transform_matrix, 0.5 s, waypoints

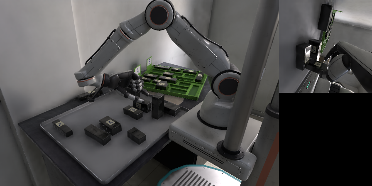R 390 120 108, -83 -37 -42, 41 -91 0, 32, tips 21 30 177, 21 104 178, 9 62 105, -14 57 94, -30 55 84. Camera -193 733 573, 62 -63 -46, -71 -70 0
matrix: 0.385 0.410 -0.827 0.390 0.174 -0.912 -0.371 0.120 -0.906 -0.001 -0.423 0.108; gripper: 0.032; thumb: 0.021 0.030 0.177; index: 0.021 0.104 0.178; middle: 0.009 0.062 0.105; ring: -0.014 0.057 0.094; little: -0.030 0.055 0.084

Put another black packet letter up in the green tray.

matrix: 0.429 0.078 -0.900 0.382 0.033 -0.997 -0.071 0.086 -0.903 0.001 -0.430 0.087; gripper: 0.031; middle: 0.009 0.062 0.104
